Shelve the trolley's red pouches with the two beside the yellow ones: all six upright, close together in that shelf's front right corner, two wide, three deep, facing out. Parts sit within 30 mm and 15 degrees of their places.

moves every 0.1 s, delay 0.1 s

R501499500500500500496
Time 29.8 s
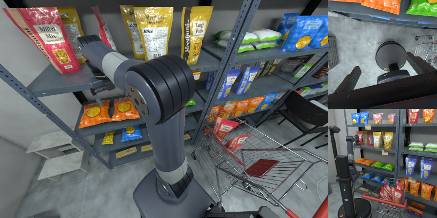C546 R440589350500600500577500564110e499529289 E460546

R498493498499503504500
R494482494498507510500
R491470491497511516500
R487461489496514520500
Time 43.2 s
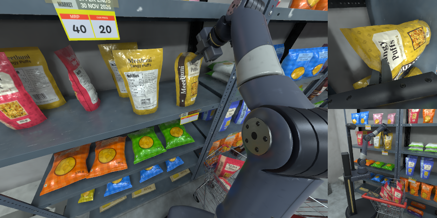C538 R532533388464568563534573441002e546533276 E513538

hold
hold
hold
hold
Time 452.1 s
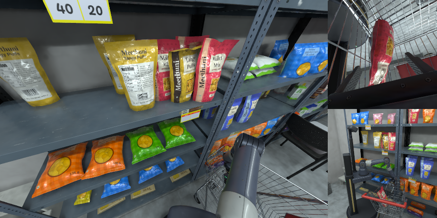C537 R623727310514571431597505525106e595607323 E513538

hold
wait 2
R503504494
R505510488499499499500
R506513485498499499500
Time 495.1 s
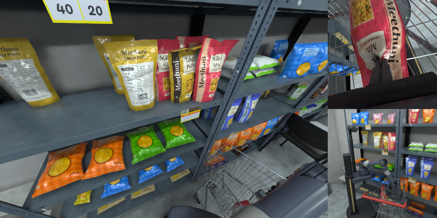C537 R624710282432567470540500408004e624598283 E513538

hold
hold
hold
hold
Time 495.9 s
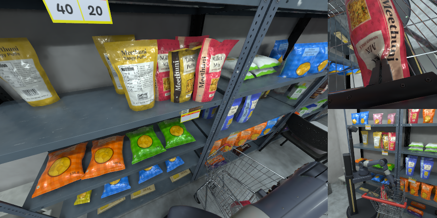C537 R624710282432567470540500408003e624598283 E513538

hold
hold
hold
hold
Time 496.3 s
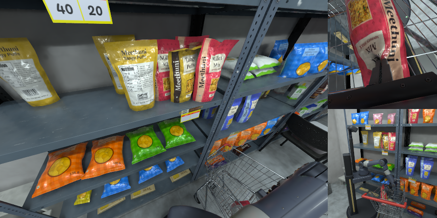C537 R624710282432567470540500408003e624598283 E513538

hold
hold
hold
hold
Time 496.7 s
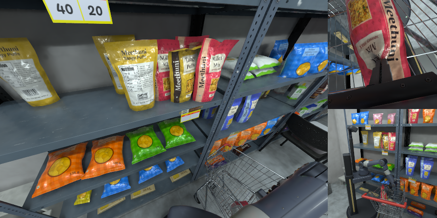C537 R624710282431566470540500408002e624598283 E513538

hold
hold
hold
hold
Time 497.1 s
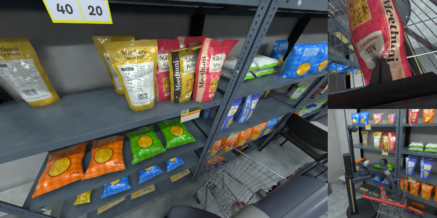C537 R624710282431566470540500408003e624598283 E513538

hold
hold
hold
hold
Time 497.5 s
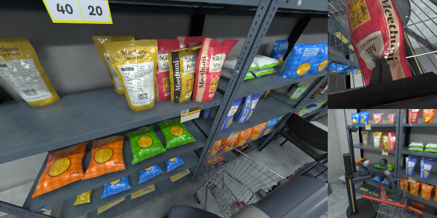C537 R624710282432566470540500408003e624598283 E513538

hold
hold
hold
hold
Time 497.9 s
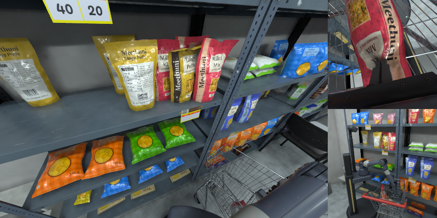C537 R624710282432566470540500408003e624598283 E513538

hold
hold
hold
hold
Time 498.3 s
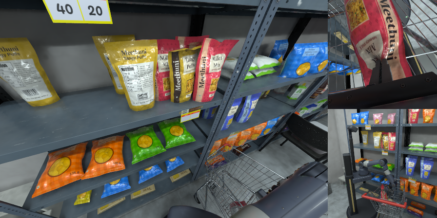C537 R624710282432566470540500408003e624598283 E513538

hold
hold
hold
hold
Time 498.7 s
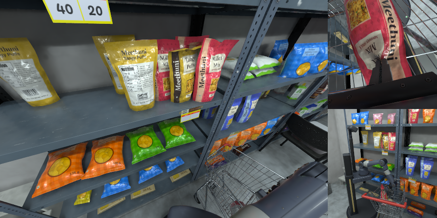C537 R624710282431566470540500408003e624598283 E513538

hold
hold
hold
hold
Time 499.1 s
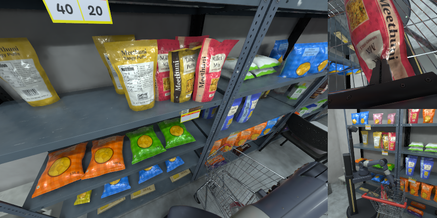C537 R624710282431566470540500408002e624598283 E513538

hold
hold
hold
hold
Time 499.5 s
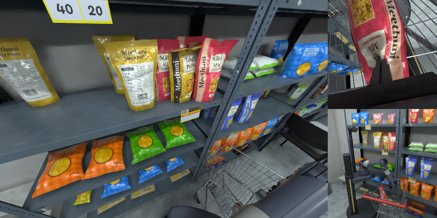C537 R624710283432567470540500408002e624598283 E513538

hold
hold
hold
hold
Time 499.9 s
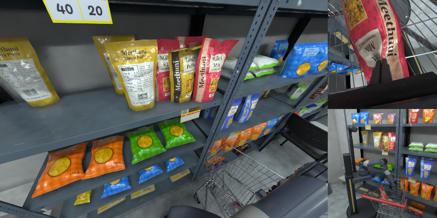C537 R624710282431566470540500408002e624598283 E513538

hold
hold
hold
hold
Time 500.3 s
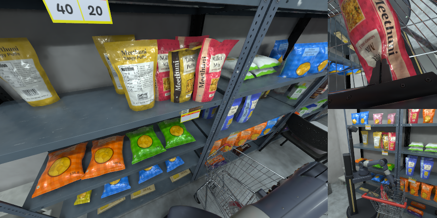C537 R624710283431566470540500408002e624598283 E513538

hold
hold
hold
hold
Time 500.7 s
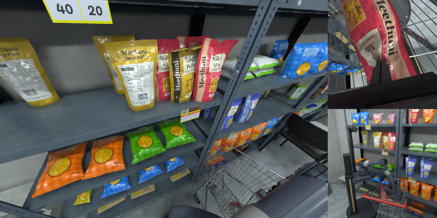C537 R624710282432567470540500408000e624598283 E513538

hold
hold
hold
hold
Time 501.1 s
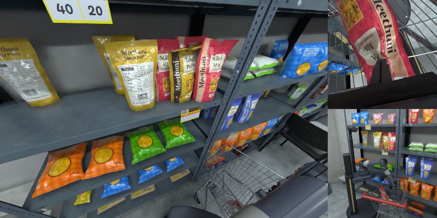C537 R624710282431566470540500408002e624598283 E513538

hold
hold
hold
hold
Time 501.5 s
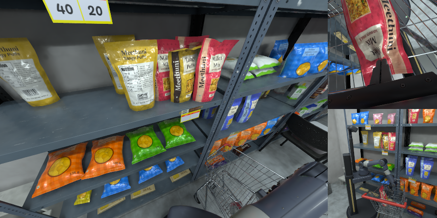C537 R624710283432566470540500408001e624598283 E513538

hold
hold
R500498500500500500523
R501497500
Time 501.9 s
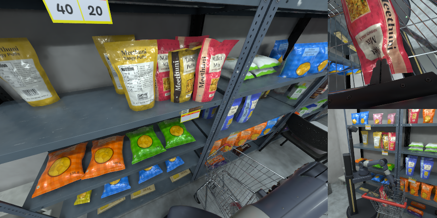C537 R624710283432567470540500408001e624598283 E513538

R503495501
R510490504
R516484507501499500540
R518480508503496500540
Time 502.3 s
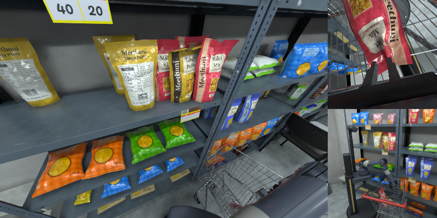C537 R627706284432567470540500409028e624596283 E513538

R518478508506492499538
R514480505510486499500
R508483503514481499500
R503487501516479499500
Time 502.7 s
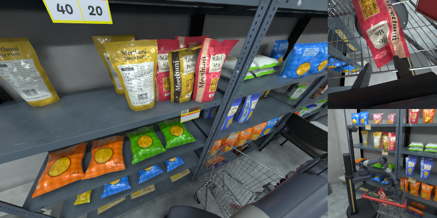C537 R634698287438571468555511417064e621589284 E513538

R500490499517478498500
R497493498517477498500
R496494497516477498500
R495495497516478498500
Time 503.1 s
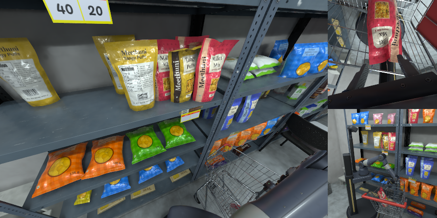C537 R635694286449580468577525441071e617580284 E513538

R494496498516478499500
R493496497516477499500
R493496497516477498500
R492496497516477498500
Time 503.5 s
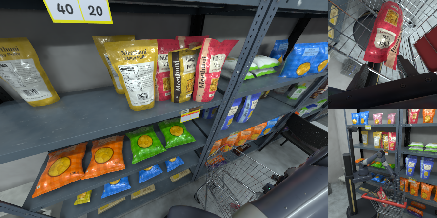C537 R632693285461588473592533477071e612570281 E513538

R491496498515478498500
R491497498514479497500
R491497497514479497500
R492497498511483498500
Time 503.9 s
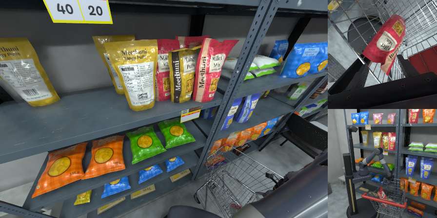C537 R628691284474595485593529522071e606560277 E513538

R494498499508488499500
R497499499505493499500
R499499499
hold
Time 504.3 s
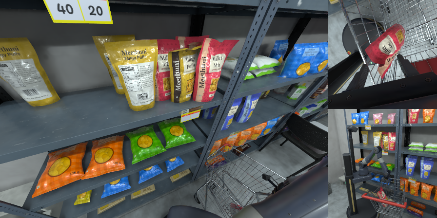C537 R627690284478597491589524539071e604557275 E513538

hold
R498501499501493500496
R497503497503485499500
R497503496504480499500
